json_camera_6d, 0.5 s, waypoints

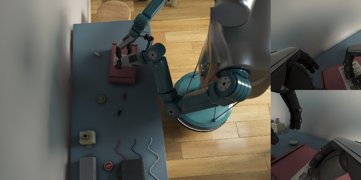R -58 -169 1271, 3 83 56, -98 15 -16, 4, tips 15 38 124, 21 56 125, 4 57 126. L -46 -128 1172, -16 19 97, 97 -14 19, 50, tips 15 -14 124, 21 -79 125, 4 -79 125. Base. Camera 1221, -1 -35 -94
{"right": {"position": [-0.058, -0.169, 1.271], "rotation": [0.220, 0.544, -0.810, -0.975, 0.150, -0.164], "gripper": 0.004, "thumb": [0.015, 0.038, 0.124], "index": [0.021, 0.056, 0.125], "middle": [0.004, 0.057, 0.126]}, "left": {"position": [-0.046, -0.128, 1.172], "rotation": [-0.168, -0.972, 0.165, 0.972, -0.136, 0.192], "gripper": 0.050, "thumb": [0.015, -0.014, 0.124], "index": [0.021, -0.079, 0.125], "middle": [0.004, -0.079, 0.125]}, "base": [0.000, 0.000, 0.000]}

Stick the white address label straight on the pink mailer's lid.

{"right": {"position": [-0.050, -0.173, 1.261], "rotation": [0.213, 0.549, -0.808, -0.977, 0.145, -0.159], "gripper": 0.004, "thumb": [0.015, 0.037, 0.125], "index": [0.021, 0.056, 0.125], "middle": [0.004, 0.057, 0.126]}, "left": {"position": [-0.053, -0.119, 1.154], "rotation": [-0.212, -0.972, 0.104, 0.960, -0.188, 0.206], "gripper": 0.050, "thumb": [0.015, -0.014, 0.124], "index": [0.021, -0.079, 0.125], "middle": [0.004, -0.078, 0.125]}, "base": [0.000, 0.000, -0.001]}
